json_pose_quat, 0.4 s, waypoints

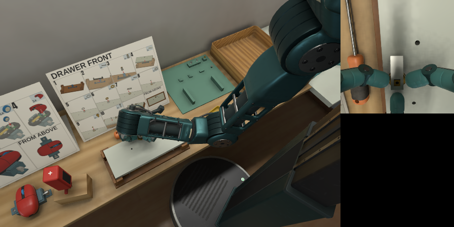R 391 130 70, -1 -1 -100, -55 83 0, 24, tips 0 -20 136, 18 10 136, -18 10 136. Base. Camera 103 384 831, 28 -45 -85, -82 -57 3
{"arm": {"position": [0.391, 0.130, 0.070], "rotation": [0.008, 0.289, -0.957, 0.001], "gripper": 0.024, "thumb": [0.000, -0.020, 0.136], "index": [0.018, 0.010, 0.136], "middle": [-0.018, 0.010, 0.136]}, "base": [0.000, 0.000, 0.000]}

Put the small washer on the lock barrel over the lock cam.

{"arm": {"position": [0.387, 0.056, 0.106], "rotation": [-0.132, 0.234, -0.963, 0.011], "gripper": 0.020, "index": [0.017, 0.010, 0.137], "middle": [-0.016, 0.010, 0.136]}, "base": [0.000, 0.000, -0.001]}
